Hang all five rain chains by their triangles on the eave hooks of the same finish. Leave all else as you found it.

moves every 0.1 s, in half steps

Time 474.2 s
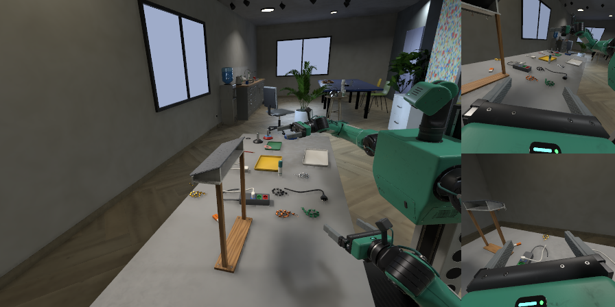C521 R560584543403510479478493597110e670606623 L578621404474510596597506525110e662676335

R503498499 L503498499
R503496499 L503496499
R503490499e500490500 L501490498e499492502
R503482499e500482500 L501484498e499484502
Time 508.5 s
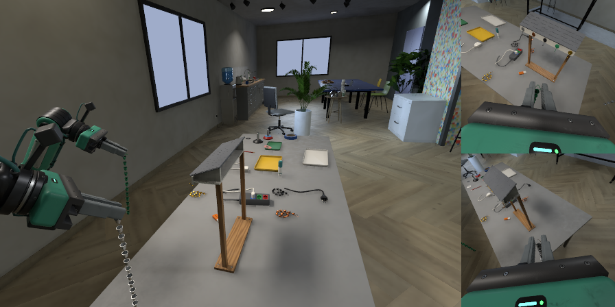C521 R444559341559562551565500424013e421554225 L410566434582556511514500401013e295595446

L594534497501526484500
L595534495500526483500
L597534496500526483500
L595536495500526486500
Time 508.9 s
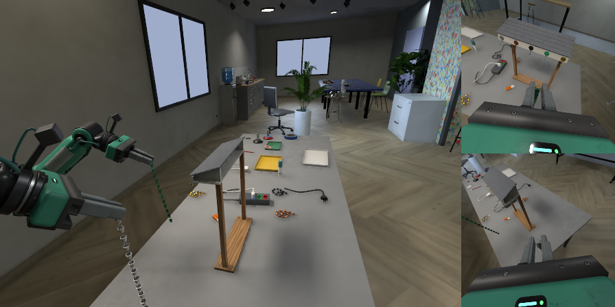C521 R444559341559562552565500424013e421554225 L431574434589546495494500400013e300595444

L594534494500526486500
L591530495499524484500
L585524493498518489500
L578518488498514492500
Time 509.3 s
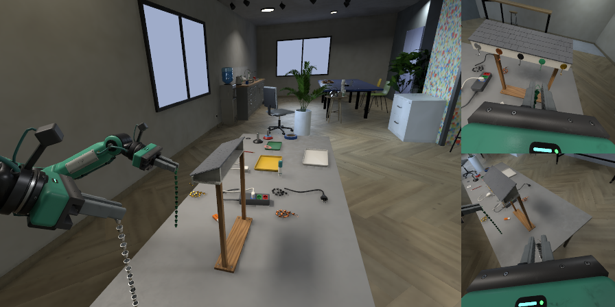C521 R444559341559562551565500424013e421554225 L448580432590539481480500402013e311592444

L565508487499508494500
L550502488
L532498488
L517498492
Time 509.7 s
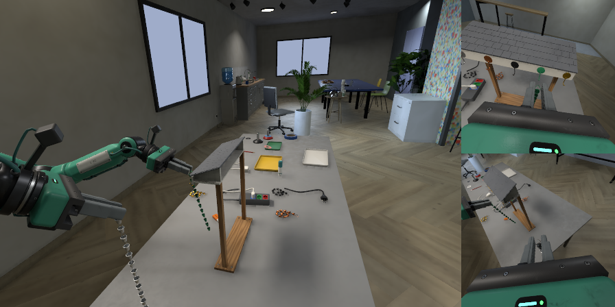C521 R445559341559562552565500424013e421554225 L460582430590537478476500403013e321590441

L507496497
hold
hold
hold
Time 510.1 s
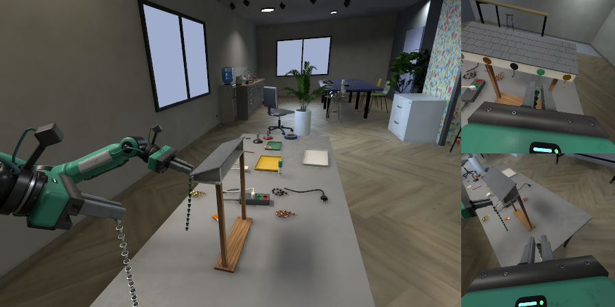C521 R444559341559562552565500424013e421554225 L461581429590537478476500403013e322589440

hold
hold
hold
L507498497
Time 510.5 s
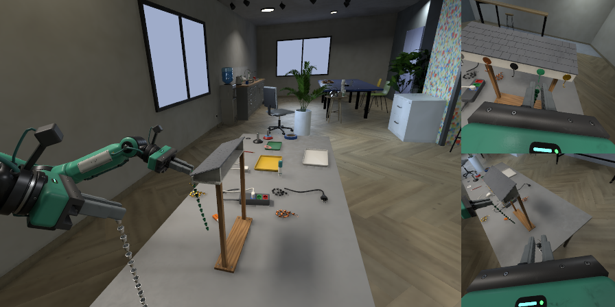C521 R444559341559562552565500424013e421554225 L462581429590537478476500403013e322589440

L516498494
L521496490
L520498492
L512500494
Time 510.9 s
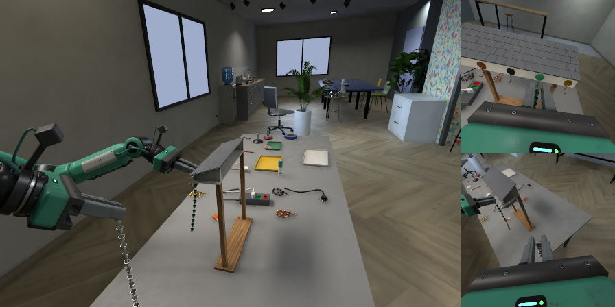C521 R445559341559562552565500424013e421554225 L466581428590537478476500403013e326588439

L504504498
L500506500
L500508500
L501510498
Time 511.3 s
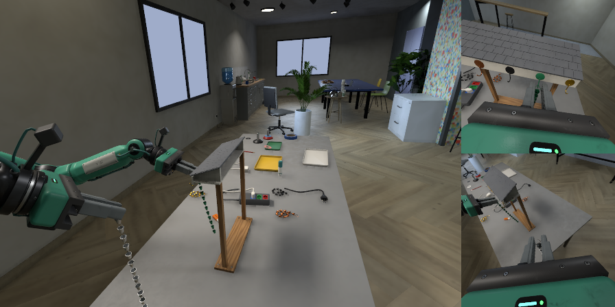C521 R444559341559562552565500424013e421554225 L467583428590537478476500403013e327588438

L501508498
hold
hold
hold
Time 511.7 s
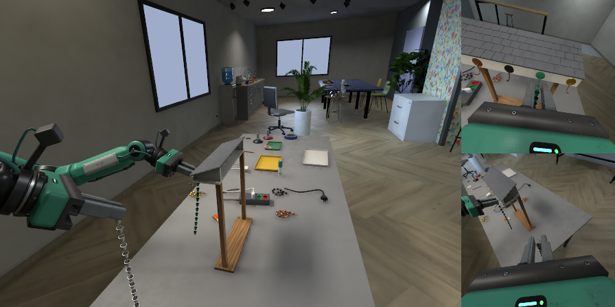C521 R445559341559562552565500424013e421554225 L468584427590537478476500403013e327588437

hold
hold
hold
L496498499500500500518
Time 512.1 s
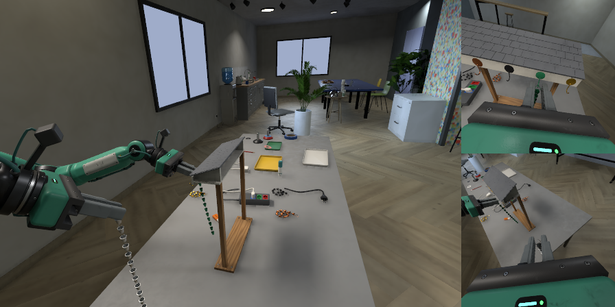C521 R444559341559562552565500424013e421554225 L468584427590537478476500403013e327588437

hold
L497498501
hold
L497498501
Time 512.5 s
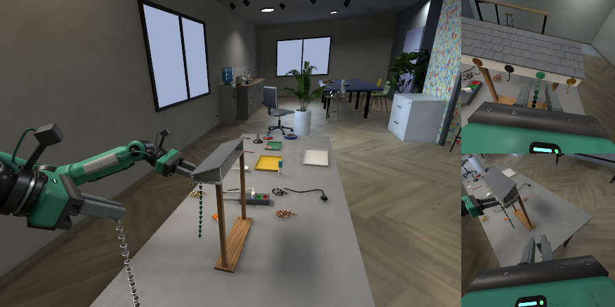C521 R444559341559562552565500424013e421554225 L468584427590537478476500403031e327588437

L492498502
L482498505
L468496507
L457494509e469514506
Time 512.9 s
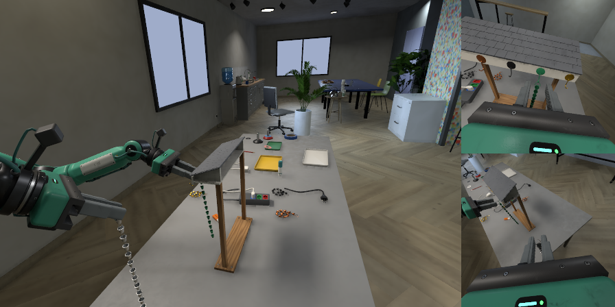C521 R445559341559562552565500424013e421554225 L464584428590537478476500403031e324589439

L440488512501496503500
L429482512501490506500
L417476511501486506500
L409470508502482508500
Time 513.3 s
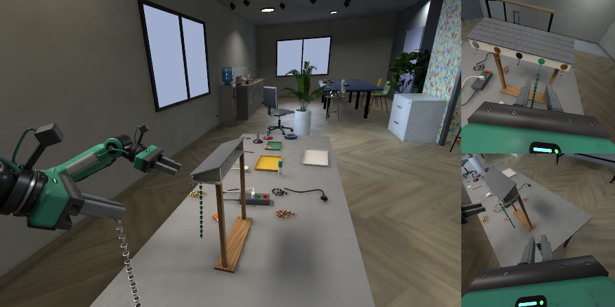C521 R444559341559562552565500424013e421554225 L450581431590540484483500402031e313594441

L405466507502480511500
L405462507501478513500
L403462506499478512500
L401462507499476512500
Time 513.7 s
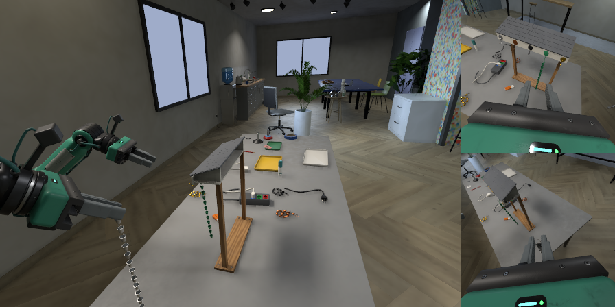C521 R444559341559562552565500424013e421554225 L427573432588548500501500400031e302596442

L401464507498476513500
L403462506498478513500
L403462506498478513500
L405464505498478513500
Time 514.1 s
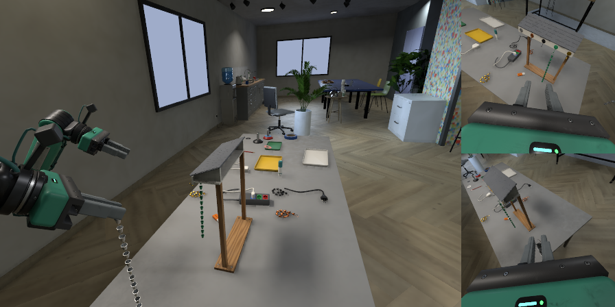C521 R444559341559562552565500424013e421554225 L406565434582556514517499402031e295596445

L415468504499480512500
L429474504499484509500
L450482502498488506500e501496506
L468488500498494506500e504498501
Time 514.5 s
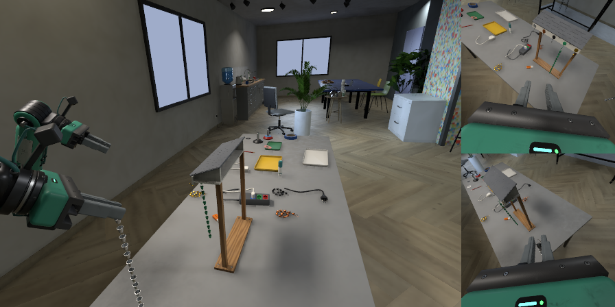C521 R444559341559562552565500424013e421554225 L393560435576561522528500404031e292594448

L484494501e506498502
Le503498502
L498498499500498500500
hold
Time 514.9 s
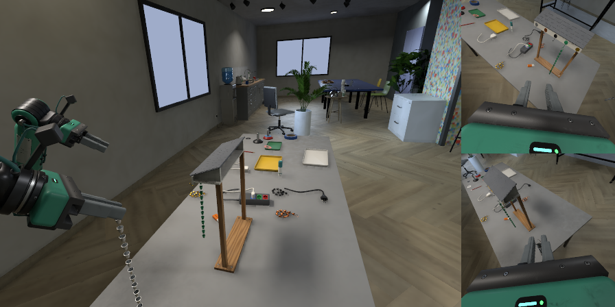C521 R444559341559562552565500424013e421554225 L392559435575562523529500404031e293594448

hold
hold
B500502499
L497500501 B500505496
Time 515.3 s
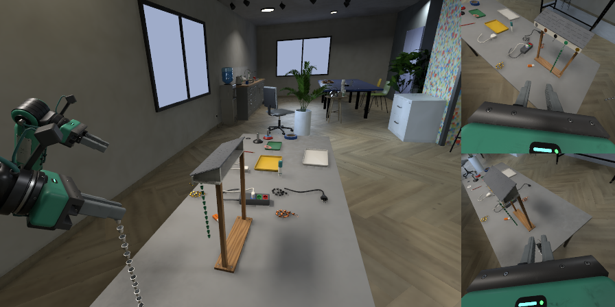C521 R444559341560562551565500424013e421554225 L392559435576562522529500404031e293594448

B499509493
B499514490
B499518488
B500521485
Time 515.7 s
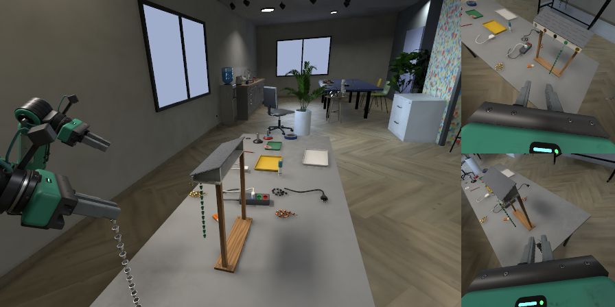C521 R442559341561562550563500422013e415554227 L392559437576562521526500403031e293594453

B499524482
B499528480
B499532477
B499535475
